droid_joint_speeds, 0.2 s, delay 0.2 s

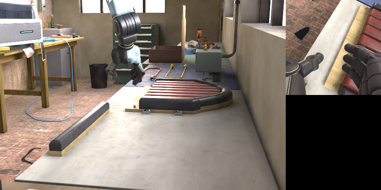R joints -67 49 -21 120 -83 -48 105, 336 553 127, -29 52 -80, 81 59 9, 50, tips 0 -37 176, 30 36 178, 0 35 178, -30 36 178. Torso joints 723. Camera 1007 -845 394, -38 90 -22, 92 39 0

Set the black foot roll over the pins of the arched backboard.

[0.01, 0.02, -0.12, -0.05, -0.50, -0.14, -0.32, 0.67, 0.000, 0.000, 0.000, 0.000, 0.000, 0.000, 0.000, 0.000, 0.000, 0.000, 0.000, 0.000, -0.002]
